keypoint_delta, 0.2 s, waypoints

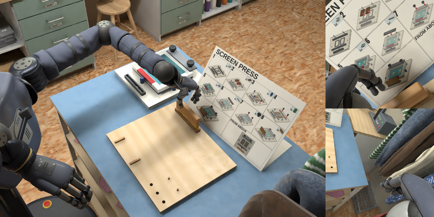R -235 734 424, 0 100 0, 99 0 -15, 96, tips 15 -12 123, 21 106 124, 4 106 125, -13 107 122, -28 104 102. L 102 953 941, 0 100 0, -85 0 -53, 43, tips 16 -18 124, 24 -76 125, 6 -76 125, -10 -40 66, -22 -40 59. Base. Camera 1933, 0 72 69, 100 0 0

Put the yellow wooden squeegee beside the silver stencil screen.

R500500501t500500500 L504506496505500502496500498t500500500i500500500m500499500r500500500l500500500 B500500500
